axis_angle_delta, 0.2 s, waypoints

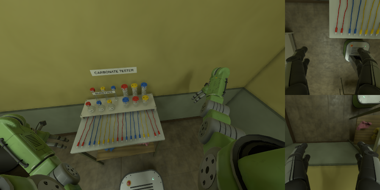R 562 -578 229, 0 0 -100, 0 100 0, 126, tips 18 -74 147, 18 74 147, -18 74 147, -18 -74 147. L 345 492 227, 0 0 -100, 0 -100 0, 126, tips 18 74 147, 18 -74 147, -18 -74 147, -18 74 147. Base. Camera 108 -8 831, 68 -9 -72, -13 -99 0

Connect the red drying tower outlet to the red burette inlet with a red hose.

right position: 0.4 -0.2 -0.4; rotation: 0.56 0.83 -0.06 0.3
left position: 0.4 -0.3 0.0; rotation: 0.52 0.85 -0.07 0.3
base: 0.0 0.0 0.0
